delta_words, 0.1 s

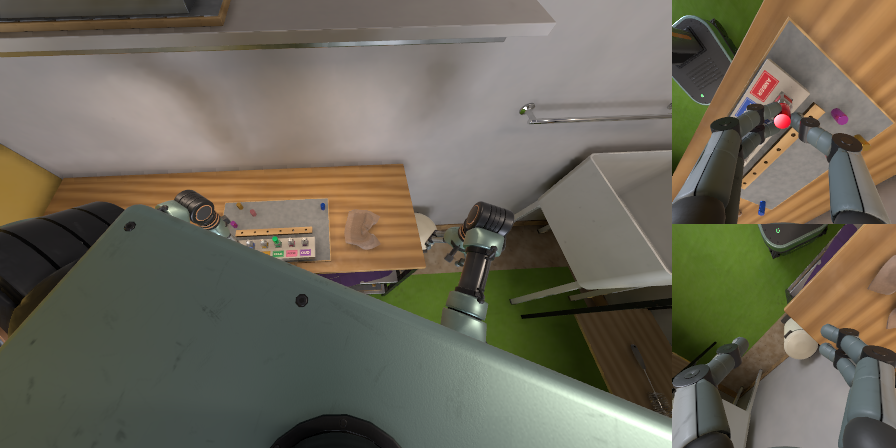R 342 702 234, 0 100 0, -76 0 65, 80, tips 0 -49 146, 12 48 146, -12 48 146. L -366 761 302, 0 100 0, -61 0 79, 7, tips 0 14 145, 12 -11 147, -12 -11 146. Base. Head 22 64. Camera 865, 0 90 43, 100 0 0

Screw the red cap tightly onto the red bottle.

R right 0 open 1t500500500i500500500m500500500 L right 1 down 2 cw 29 close 7t500480490i500517493m500515493 B500500500 E500500
